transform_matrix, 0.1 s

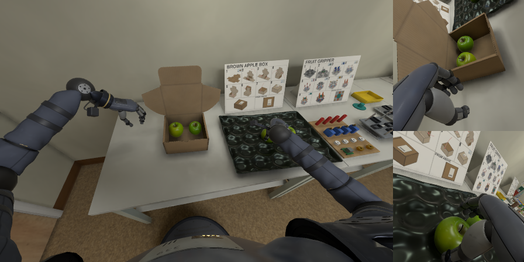R 527 -446 69, 23 -20 -95, 73 -61 31, 84, tips 15 -2 125, 21 96 126, 4 98 125, -12 98 122, -28 98 105. L 573 220 170, 0 0 -100, -34 94 0, 30, tips 15 -24 125, 21 -69 125, 4 -70 125, -13 -71 122, -28 -72 109. Camera 127 -9 608, 64 -7 -77, -12 -99 0
right matrix: 0.643 0.729 0.235 0.527 0.766 -0.610 -0.203 -0.446 -0.005 0.310 -0.951 0.069; gripper: 0.084; thumb: 0.015 -0.002 0.125; index: 0.021 0.096 0.126; middle: 0.004 0.098 0.125; ring: -0.012 0.098 0.122; little: -0.028 0.098 0.105
left matrix: -0.939 -0.345 0.004 0.573 -0.345 0.939 -0.004 0.220 -0.003 -0.005 -1.000 0.170; gripper: 0.030; thumb: 0.015 -0.024 0.125; index: 0.021 -0.069 0.125; middle: 0.004 -0.070 0.125; ring: -0.013 -0.071 0.122; little: -0.028 -0.072 0.109

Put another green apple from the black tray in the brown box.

right matrix: 0.643 0.728 0.237 0.527 0.766 -0.610 -0.203 -0.446 -0.003 0.312 -0.950 0.048; gripper: 0.082; thumb: 0.015 0.000 0.124; index: 0.021 0.095 0.126; middle: 0.004 0.097 0.125; ring: -0.012 0.097 0.122; little: -0.028 0.097 0.106
left matrix: -0.939 -0.345 0.004 0.573 -0.345 0.939 -0.004 0.220 -0.002 -0.005 -1.000 0.170; index: 0.021 -0.070 0.125; middle: 0.005 -0.070 0.125
